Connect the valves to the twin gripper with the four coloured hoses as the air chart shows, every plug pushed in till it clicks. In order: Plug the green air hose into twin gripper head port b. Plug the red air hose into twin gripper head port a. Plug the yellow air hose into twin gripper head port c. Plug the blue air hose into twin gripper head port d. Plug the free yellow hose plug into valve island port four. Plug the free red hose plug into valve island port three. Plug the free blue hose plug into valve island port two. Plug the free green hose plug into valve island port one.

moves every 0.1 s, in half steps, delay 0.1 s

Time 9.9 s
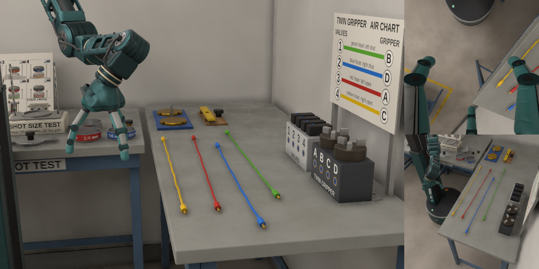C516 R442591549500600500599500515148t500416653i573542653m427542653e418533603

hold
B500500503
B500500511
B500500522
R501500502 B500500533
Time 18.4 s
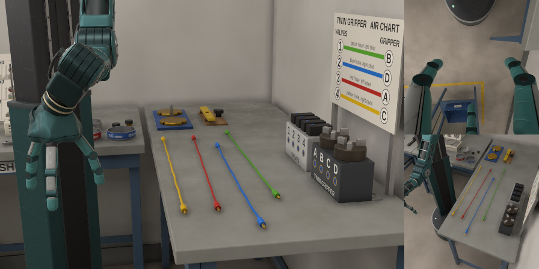C516 R431591485500600500590500457122t500440660i564537657m436537657e441533543

Rt500579475i458476502m542476502
Rt500544479i474485499m526485499
Ri489494499m511494499
Rt500509493i495497500m505497500
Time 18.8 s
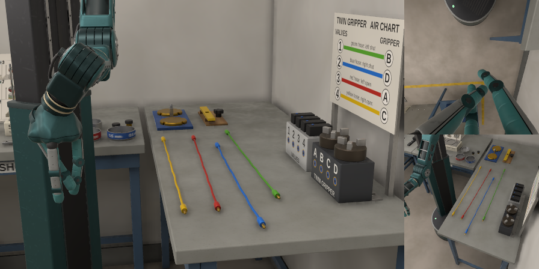C516 R431591485500600500590500457031t500528641i519511662m481511662e441533543

hold
R510504499498498499500
R527508498493496498500
R554516500489494497500i500500499m499500500
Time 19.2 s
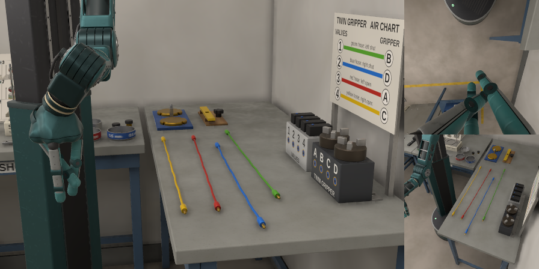C516 R432591485501600499591499458032t500535635i516509662m484509662e441533543

R582524502482492495500i501501500
R602530506479488492500i501500500m499500500
R608530513478488490500m501500499
R606528520478488488500
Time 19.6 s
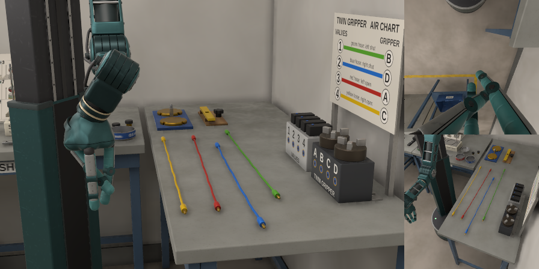C516 R450596485505599486593491465032t500535635i516509662m484509662e447537550

R606526526479488486500
R604524533480490483500
R602520540482490482500
R600518547482490482500
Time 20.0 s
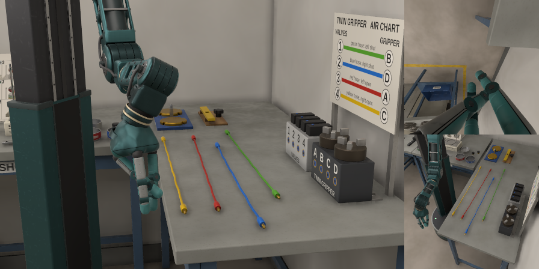C516 R472602490516595473594477474031t500535635i516509662m485509661e453543560

R597516552484490482500
R593514559485492479500
R589512567487492479500
R585512572491492478500
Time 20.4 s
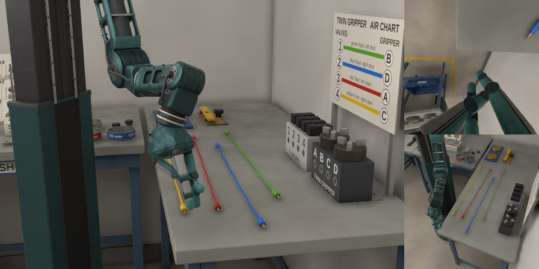C516 R493604501530588463591462484031t500535635i516509662m485509661e455548572

R580510576493492477500
R573508582495492476500
R569506588495492476500
R562504594497492476500
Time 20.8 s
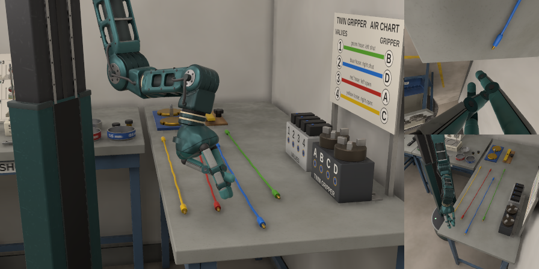C516 R510606517545580461585448491031t500535635i516509662m485509661e452552583

R555504598501494475500
R546502601503494476500
R538502603505494475500
R530502606508494477500
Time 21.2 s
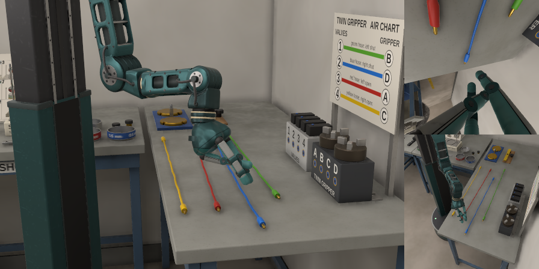C516 R521606538559571462575434494031t500535635i516509662m485509661e446554593

R521502611510494478500
R511502612513494479500
R502504610515496481500
R493504607516496483500
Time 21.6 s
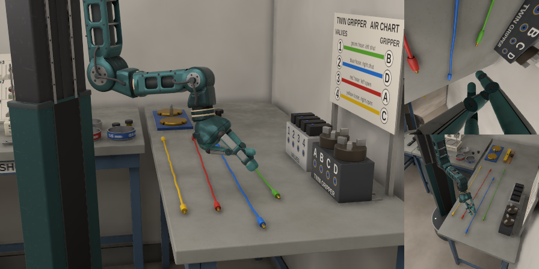C516 R526607561571564469565424491031t500535635i516509662m485509661e436555600

R484506597517496487500
R481508575514498492500
R486508550511498495500
R493506525
